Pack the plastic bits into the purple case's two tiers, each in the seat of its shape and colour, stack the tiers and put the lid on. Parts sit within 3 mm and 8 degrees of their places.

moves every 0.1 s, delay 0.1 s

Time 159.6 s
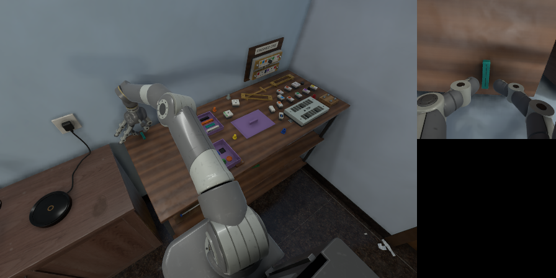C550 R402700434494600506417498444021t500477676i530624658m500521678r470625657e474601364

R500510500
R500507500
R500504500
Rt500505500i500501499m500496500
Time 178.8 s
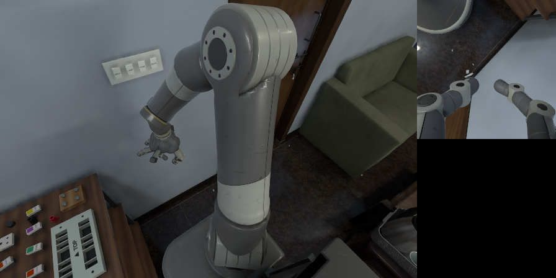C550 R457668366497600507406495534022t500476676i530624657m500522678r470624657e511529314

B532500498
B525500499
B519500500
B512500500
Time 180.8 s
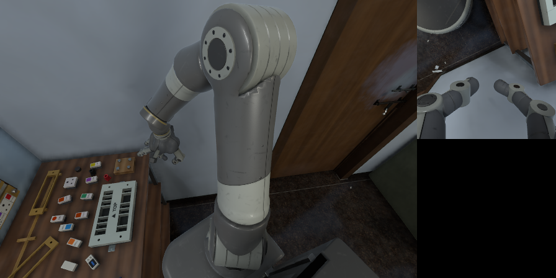C550 R456668366497600507406495534022t500476676i530624657m500522678r470624657e512529314

B505501578
B505501580
B505501582
B506501583
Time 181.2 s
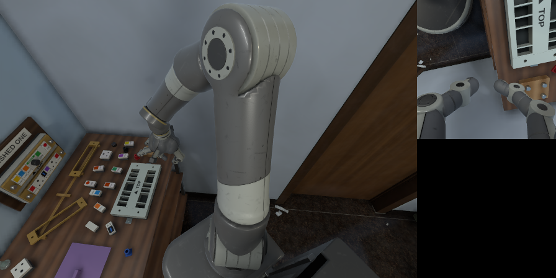C550 R456668366497600507406495534022t500476676i530624657m500522678r470624657e511529314

B506501584
B505501583
B505501582
B505501581
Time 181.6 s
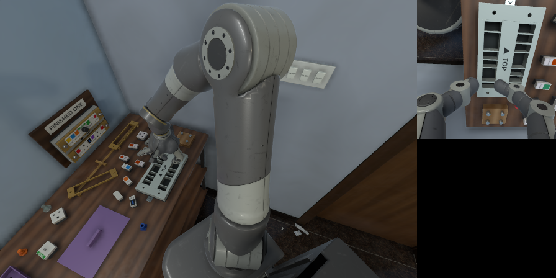C550 R456668366497600507406495534022t500476676i530624657m500522678r470624657e511529314

B505501579
B505501577
B505501574
B504501570
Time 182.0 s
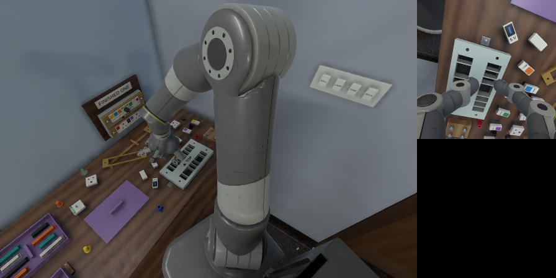C550 R456668366497600507406495534022t500476676i530624657m500522678r470624657e511529314

B504501566
B504501562
B504501558
B503501553
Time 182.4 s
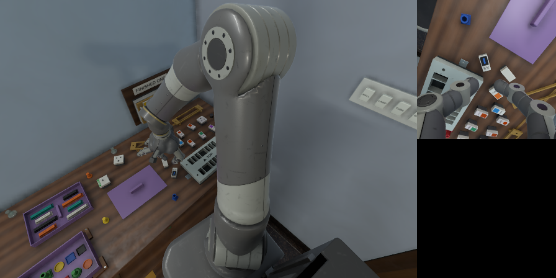C550 R456668366497600507406495534022t500476676i530624657m500522678r470624657e511529314

B502501547
B502501541
R501500500 B502501536
B502501530
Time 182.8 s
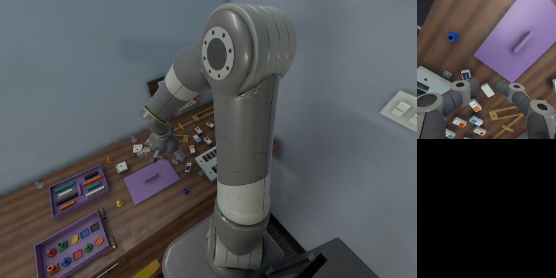C550 R456668366497600507406495534022t500476676i530624657m500522678r470624657e511529314

B501501523
B501501516
R501500501 B500501509
hold
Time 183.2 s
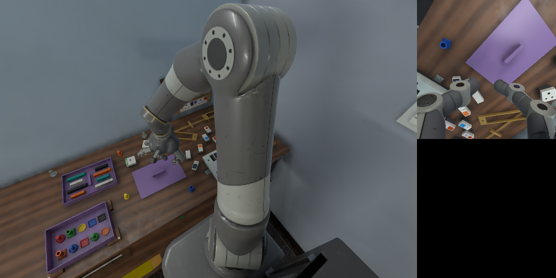C550 R457668366497600507406495534022t500476676i530624657m500522678r470624657e511529314

hold
hold
hold
R498494501500499500500 B500500500
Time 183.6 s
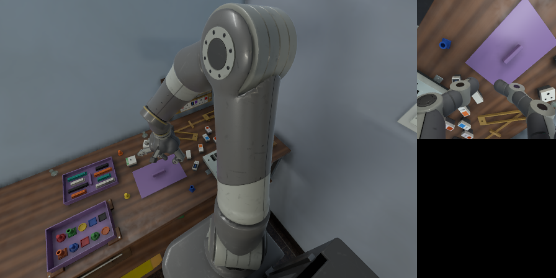C550 R457668366497600507406495534022t500476676i530624657m500522678r470624657e511529314

R494487503500498500500
R484485507500497500500
R475487511499496500500
R465490517499495500500
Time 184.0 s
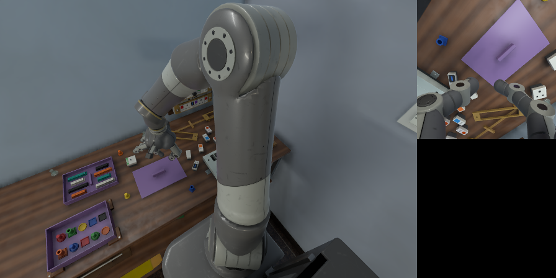C550 R450662369497600507405495530022t500476676i530624657m500522678r470624657e510530315

R458494520499494500500
R453498521499493500500
R450499523500493501500
R450500524500493501500
